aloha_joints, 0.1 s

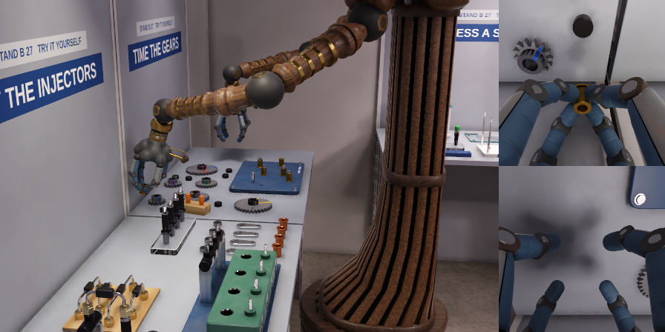R joints 62 67 -102 101 65 -83 -2, 636 -330 108, 0 0 -100, 70 71 0, 80, tips 0 -49 179, 50 0 179, 0 50 179, -50 0 179. L joints 51 68 -99 79 58 -63 -8, 821 354 90, 31 0 -95, -68 70 -22, 15, tips 0 18 177, 17 -1 177, -1 -16 176, -17 1 177. Torso joints 444. Base. Camera 163 2208 742, 15 -95 -29, -99 -15 0
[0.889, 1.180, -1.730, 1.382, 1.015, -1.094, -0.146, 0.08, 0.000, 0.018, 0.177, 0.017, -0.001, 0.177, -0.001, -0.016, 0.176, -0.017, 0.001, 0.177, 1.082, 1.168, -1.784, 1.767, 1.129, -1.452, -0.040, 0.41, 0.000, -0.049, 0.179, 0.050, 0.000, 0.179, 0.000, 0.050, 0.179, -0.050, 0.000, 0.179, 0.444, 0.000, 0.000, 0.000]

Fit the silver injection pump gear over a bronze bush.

[0.927, 1.182, -1.757, 1.560, 0.971, -1.174, -0.015, 0.00, 0.000, -0.004, 0.162, -0.016, 0.000, 0.153, 0.000, 0.014, 0.154, 0.016, 0.000, 0.153, 0.994, 1.155, -1.761, 1.728, 1.124, -1.457, 0.005, 0.41, 0.000, -0.049, 0.178, 0.050, 0.000, 0.179, 0.000, 0.050, 0.179, -0.049, 0.000, 0.179, 0.444, 0.000, 0.000, 0.000]
